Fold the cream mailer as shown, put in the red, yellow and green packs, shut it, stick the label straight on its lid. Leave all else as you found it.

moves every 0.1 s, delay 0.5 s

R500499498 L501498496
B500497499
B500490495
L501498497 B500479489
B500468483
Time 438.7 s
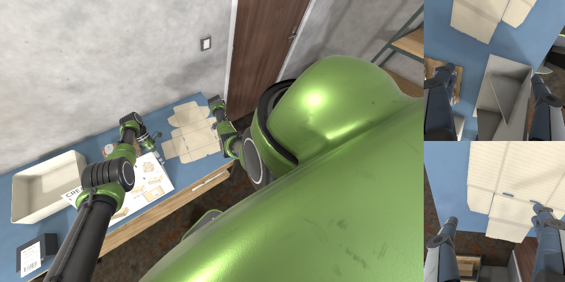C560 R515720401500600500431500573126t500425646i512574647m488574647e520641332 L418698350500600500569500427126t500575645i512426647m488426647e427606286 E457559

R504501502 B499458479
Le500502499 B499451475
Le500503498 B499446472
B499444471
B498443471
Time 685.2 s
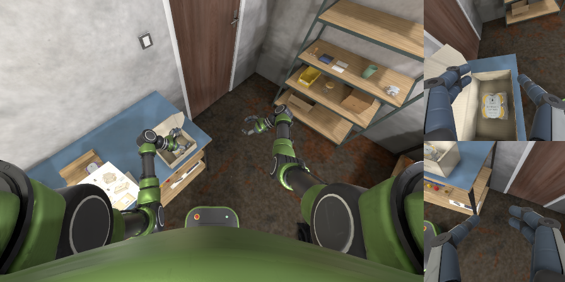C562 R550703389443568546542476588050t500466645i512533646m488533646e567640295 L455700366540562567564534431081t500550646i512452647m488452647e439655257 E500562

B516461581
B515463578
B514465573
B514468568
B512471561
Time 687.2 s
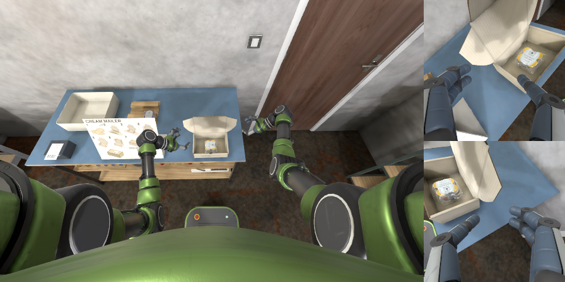C562 R550703388443568546542476588050t500466645i512533646m488533646e567640297 L455700365540562567564534431081t500550646i512452647m488452647e441655255 E500562

R496498502501500500500 L498499503500501500500t500494500i500506500m500505500
R492497507502499500500 L496499509500502500500t500488500i500512500m500511500
R485496516504498500500 L491498520500504500500t500488500i500512500m500511500
R480495522506498500500 L487498531500507501500t500494500i500505500m500506500
R479496521506498500500 L483498542498510500500t500493499i500505499m500505499
R482497515 L480499550497512500500t500497500i500503500
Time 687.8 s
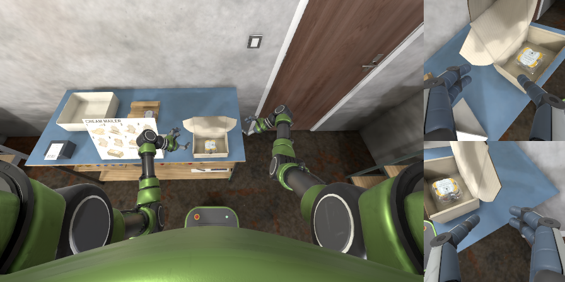C562 R550703388443568546542476588050t500466645i512533646m488533646e567640297 L455700365540562567564534431081t500550646i512452647m488452647e441655255 E500562

R489498508502499500500 L483500551495512499500t500493499i500505499m500505499
L488502546494511499500t500485497i500512498m500512498
L494503535494509500500t500497500i500502500m500502500
R500499498 L497502523495507500500t500505501i500498501m500499501
hold
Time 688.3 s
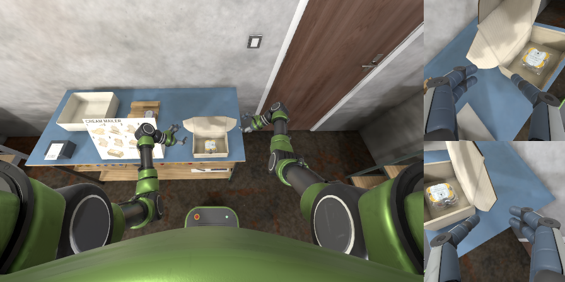C562 R545702395442565548540471587050t500466645i512533646m488533646e565638302 L452700374544563564559534427057t500537646i512463647m488463647e438653267 E500562

L500500504
hold
hold
L500499499
hold
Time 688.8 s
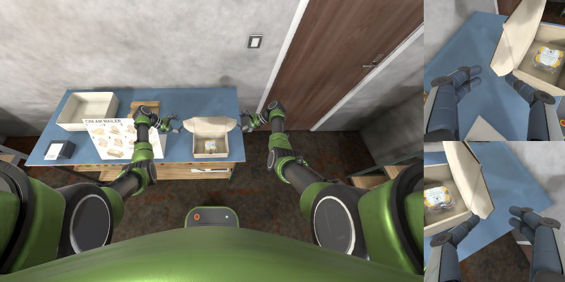C562 R542702397441565549539469587050t500466645i512533646m488533646e565637302 L447702391553566552548528417043t500529645i512470646m488469646e431642294 E500562

R498501499t500505500i500496500m500495500 L502501499t500495500i500505500m500505500
R494505498 L506505499
R487511498499500500500t500505500 L512512500t500495500i500505500m500505500
R481517497t500504500i500496500m500496500 L518518500500501500500i500502500m500502500
R479520497498500500500t500501500i500500501m500499500 L520520501t500491498i500507499m500507499
R480518497t500506499i500496500m500496500 L518519501t500497499i500502499m500503499
